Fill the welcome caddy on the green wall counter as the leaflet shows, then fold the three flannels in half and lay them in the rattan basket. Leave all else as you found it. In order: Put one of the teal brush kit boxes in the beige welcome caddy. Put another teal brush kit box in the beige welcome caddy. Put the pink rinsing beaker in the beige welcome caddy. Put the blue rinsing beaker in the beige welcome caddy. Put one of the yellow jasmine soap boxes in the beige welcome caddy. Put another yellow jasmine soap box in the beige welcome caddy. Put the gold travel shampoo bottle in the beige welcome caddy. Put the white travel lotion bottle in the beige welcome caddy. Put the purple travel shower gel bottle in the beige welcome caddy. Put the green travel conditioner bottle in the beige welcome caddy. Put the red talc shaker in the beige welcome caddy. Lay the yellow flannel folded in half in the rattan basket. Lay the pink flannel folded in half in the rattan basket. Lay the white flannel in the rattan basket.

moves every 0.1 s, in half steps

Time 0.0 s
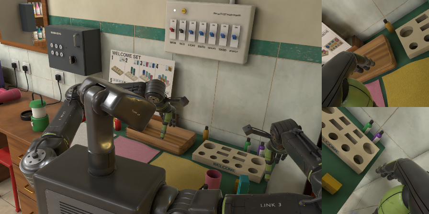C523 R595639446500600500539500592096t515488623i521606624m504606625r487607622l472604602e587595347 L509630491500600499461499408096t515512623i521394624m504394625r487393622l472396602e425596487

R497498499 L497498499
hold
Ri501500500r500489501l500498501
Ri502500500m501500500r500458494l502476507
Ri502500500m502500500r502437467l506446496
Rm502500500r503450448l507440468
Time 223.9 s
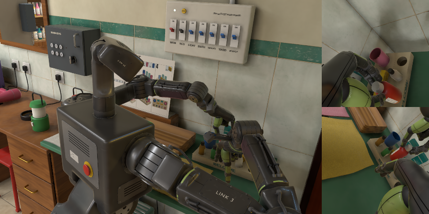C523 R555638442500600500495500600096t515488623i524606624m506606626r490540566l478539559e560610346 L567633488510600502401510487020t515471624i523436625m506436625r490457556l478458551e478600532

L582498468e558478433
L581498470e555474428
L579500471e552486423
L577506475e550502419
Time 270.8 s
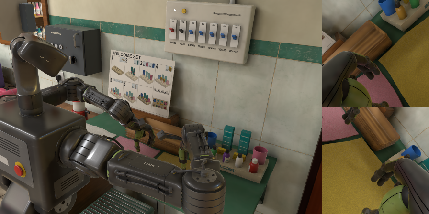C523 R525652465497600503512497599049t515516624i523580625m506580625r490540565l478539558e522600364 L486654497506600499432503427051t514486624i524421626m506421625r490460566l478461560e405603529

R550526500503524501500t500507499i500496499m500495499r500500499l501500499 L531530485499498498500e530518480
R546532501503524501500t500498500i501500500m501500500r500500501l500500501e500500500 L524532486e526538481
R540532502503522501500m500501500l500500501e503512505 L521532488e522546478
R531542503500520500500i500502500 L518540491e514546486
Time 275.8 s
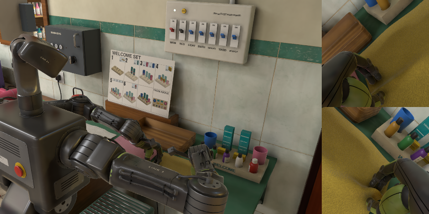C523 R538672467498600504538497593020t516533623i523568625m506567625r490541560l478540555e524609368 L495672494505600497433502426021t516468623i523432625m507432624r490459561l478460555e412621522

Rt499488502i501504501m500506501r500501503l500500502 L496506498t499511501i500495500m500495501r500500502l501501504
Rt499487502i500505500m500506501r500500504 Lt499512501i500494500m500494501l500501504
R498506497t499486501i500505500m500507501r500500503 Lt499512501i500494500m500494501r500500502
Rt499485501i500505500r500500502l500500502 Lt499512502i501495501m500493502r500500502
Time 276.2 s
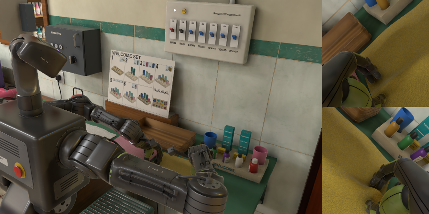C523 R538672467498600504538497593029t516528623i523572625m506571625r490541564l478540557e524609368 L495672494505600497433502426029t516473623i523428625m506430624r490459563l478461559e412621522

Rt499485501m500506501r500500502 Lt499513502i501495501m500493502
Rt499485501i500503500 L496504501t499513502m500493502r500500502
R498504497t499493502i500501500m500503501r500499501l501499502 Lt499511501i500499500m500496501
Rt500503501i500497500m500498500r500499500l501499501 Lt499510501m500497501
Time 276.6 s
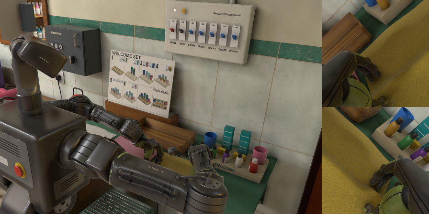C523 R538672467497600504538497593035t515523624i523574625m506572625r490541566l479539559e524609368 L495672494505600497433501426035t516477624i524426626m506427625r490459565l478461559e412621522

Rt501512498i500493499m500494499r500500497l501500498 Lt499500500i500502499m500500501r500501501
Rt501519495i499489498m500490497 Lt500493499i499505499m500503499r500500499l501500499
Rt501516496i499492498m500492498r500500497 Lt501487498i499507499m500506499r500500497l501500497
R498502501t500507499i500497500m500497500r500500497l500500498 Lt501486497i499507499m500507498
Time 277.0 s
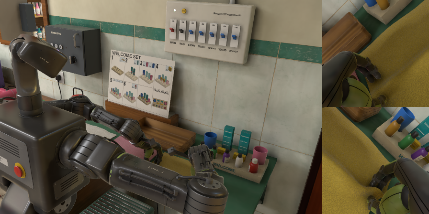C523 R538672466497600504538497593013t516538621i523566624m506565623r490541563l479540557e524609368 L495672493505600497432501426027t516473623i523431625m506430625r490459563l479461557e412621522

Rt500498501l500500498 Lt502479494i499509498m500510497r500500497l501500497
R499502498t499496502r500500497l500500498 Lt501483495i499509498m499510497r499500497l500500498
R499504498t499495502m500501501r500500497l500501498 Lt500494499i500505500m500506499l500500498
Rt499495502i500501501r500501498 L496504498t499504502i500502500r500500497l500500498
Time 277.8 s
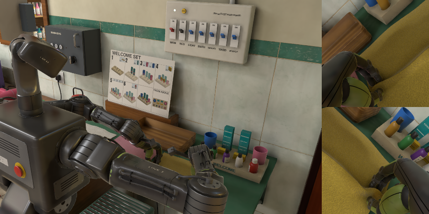C523 R538672467497600504538497593014t516536622i523564625m506563624r490541561l478540555e524609368 L495672494505600498433502426010t516462622i523437625m506437624r490459558l478460552e412621522

Rm500502501r500500502 Lt499506501i501499500r500499501l500500501
Rt499493502m500503501r500500502 Lt499508501i501498500m500497501r500500502l500500503
Rt499491502i501503501m500504501r500499503l500500502 L495506496t499510502i501496500m500495501r500501506l500501503
Rt499491502r500499503 Lt499510502i500496501r500500505l501502504
Rt499490502m500505502 Lt499510502i500496501m500495502l501502503
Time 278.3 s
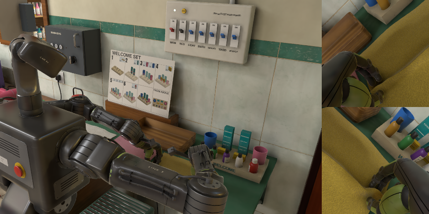C523 R538672467497600504538497593015t516534623i523565625m506564624r491540565l478539558e524609368 L495673494505600498433502426015t515466622i523435624m506436624r490459563l478460556e412621522

Rt499488502i500504501l501500501 Lt500511502i501496501m500495502r500500502l501501503
Rt498490502i500502501m500502502l501500501 Lt500503502i501498501m500498502r500501502
Rt498490503m501502502 L497504499t500497500i500501500m500500501r500501500l500499500
Rt498490502i501502500l500500501 Lt501492498i500503499m500503499r500500497l500499498
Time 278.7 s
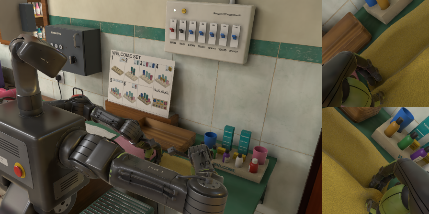C523 R538672467498600504538497593019t516531624i523565626m506564625r491540566l479539559e524609368 L495672494505600497433502426017t515467623i523435625m506436624r490460565l479461559e412621522

Rt498490502i501502500m501503501 Lt501491498i500504499m500504499l501500497
R498506497t499499500i500498500m500499500 Lt501487496i499507498m500506498r500500497l501500497
Rt500506499i499495499m500497499r500500499l500500499 Lt501487496i499507498m500506498r500500497
R496504498t500512497i499492498m499494498r500500497l500500497 Lt501491497m500506498l500500498
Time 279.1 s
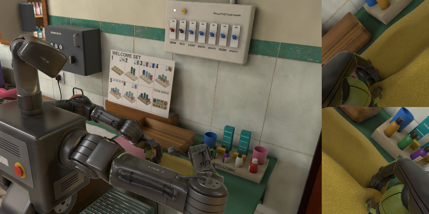C523 R538672467497600504538497593018t516531624i524565625m507564625r491540565l479539559e524609368 L495673494505600498433502426004t516457621i523438624m506438623r491460561l479461555e412621522

Rt500513496i499492498l501500497 L495506496t500497499i500503499m500504499r499500497l500500498
Rt500510497r500500497 Lt499501501i500502500m500503500l500500498
Rt500504499i500498500m500498500r500500497l501501498 Lt499504502i500501501m500501501r500499497l500499498
Rt501507498i500496499m500496499l500500498 Lt500498500i500504500m500503500
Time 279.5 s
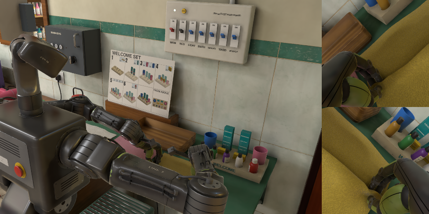C523 R538672467497600504538497593008t515537622i523560624m506560624r491540562l479540556e524609368 L495673494505600498433502426003t517457621i523439624m506439624r490460558l479460553e412622522

R498504497t501510497i499495499m500495499r499500497l500500498 Lt500496498i500505499m500505499l500499499
Rt502517494i499491497m500492497r499500497l500500498 Lt501488495i499509497m499509497r499498499l500499499
Rt502521491i498489496m499490496l500501498 L495504496t501484493i498511496m499510496
Rt502522491i498488496m499489496r500501498l500501498 Lt501483492m499510496l500499499
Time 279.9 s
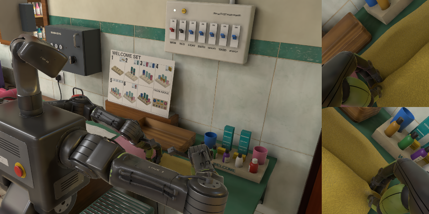C523 R538672467497600504538497593005t516539622i523559625m506559624r490540558l479540553e524609368 L495673494505600498433502426000t517456621i523440624m506442623r490457556l478459551e412622522

Rl500501498 L495506496i498511496m500509496
Rr500501499 Lt502483492m500509496
Rt503522490i499487495m500488495r500501499l500501499 Li499512496
hold
Ri498487495r500502499 Lm499510496
L496504498
Lt501482492
Li498512496
hold
Lt501482491i498513496m499510496
R498502497 L496502498
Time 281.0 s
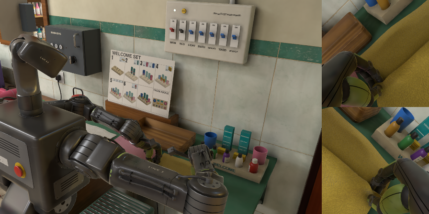C523 R538672467498600504538497593004t516540623i523558625m507558624r490543556l478542551e524609368 L495672494505600498433502426000t517455622i524441625m506443624r490457556l478458551e412622522

R498494497 L496496498t501481491
R498484497 L496484498m500510495
R499472498t502523490 L496472498i497513495m500510495
R497462499i498487495 L497462499t501480490m500510495
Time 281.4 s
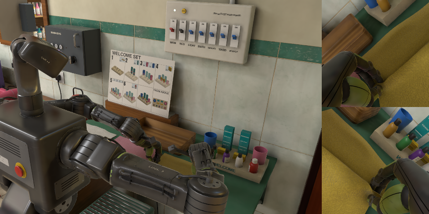C523 R538669466497600504538498593004t516540623i523558625m507558624r490543556l478542551e524607367 L495670494505600497433501426000t517456622i524441625m506444624r490457556l478458551e412620523

R496456501m499488495 L497456499
R496454501 L497454499
R498452501 L497454499
R498452501i498486495m498488494 L497454499
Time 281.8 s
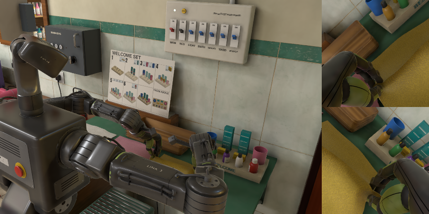C523 R538660466497600504538498593004t516539623i524558625m507558625r490543556l478542551e524605366 L495660494505600497432501426000t517456622i523441625m506444624r490457556l478458551e413616523

R497454499 L497454499e504460502
R497454499t502524489e500498500 L497454499e504448502
R497452502m499487494 L497452502e503454501
R495452511i496487495e502498503 L496452508e497456502
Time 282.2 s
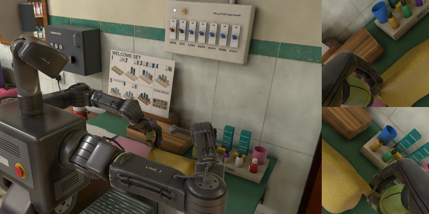C523 R538650467497600504538497593004t516539623i525557625m505558625r490543556l478542551e524605366 L495650494505600497432501426000t517456622i523441625m506444624r490457556l478458551e413606524

R492458520e512524518 L491458515502500499500e489452505
R488458529503500501500e517538532 L486458526e482454512
R479464538 L477464534502500499500e473470518
R472470545502502499500 L470468541502500499500
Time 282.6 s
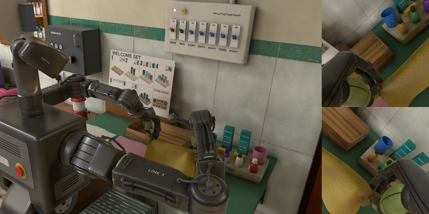C523 R536642473497600505538497592004t515539623i523558625m505557625r490543556l478542551e527612374 L492642499505600499432503426000t517456622i523441625m506444624r490457556l478458551e409598527

R465478552i498486494 L465478549502500499500
R460486555502500499500 L462486554502500499500
R458488556 L457488555502500499500
R457488555502500499500 L457488555
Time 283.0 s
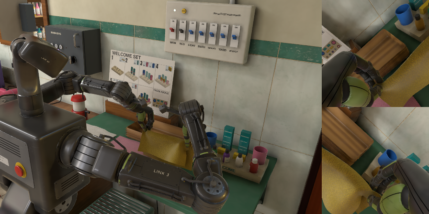C523 R528638485497600506539495592004t515539623i524557625m505557625r490543556l478542551e531621390 L484639511506600500432504426000t517456622i523441625m506444624r490457556l478458551e398597533

R457488555 L459488554
R457488555502500499500 L459490554502500499500
R458490556 L457490555
R458490556502500496500 L457490555
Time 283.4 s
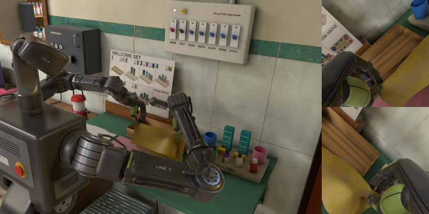C523 R519636497497600507539495592004t515539623i524557625m505557625r490543556l478542551e531625407 L476637523507600501432505427000t517456622i523441625m506444624r490457556l478458551e386598538

R457488555 L457490555502500499500
R458488552 L459490554
R463490546 L463490549
R470492539502500499500 L469490537
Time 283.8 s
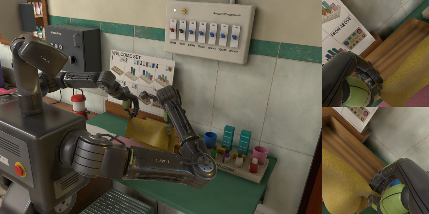C523 R511634509499600507538494592004t515539623i524557625m505557625r490543556l478542551e529626422 L467635535507600501432506427000t517455622i523441625m506444624r490457556l478458551e374599541

R478494529 L477492527502500499500
R484494515 L487494516
R492496506
R497498499 L497498499
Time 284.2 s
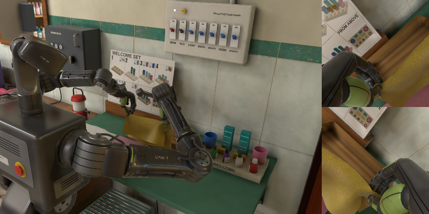C523 R507634513499600508539493592004t515539623i524557625m505557625r490543556l478542551e528626427 L464634539508600502432507427000t517455622i523441625m506444624r490457556l478458551e370599542

hold
hold
hold
hold
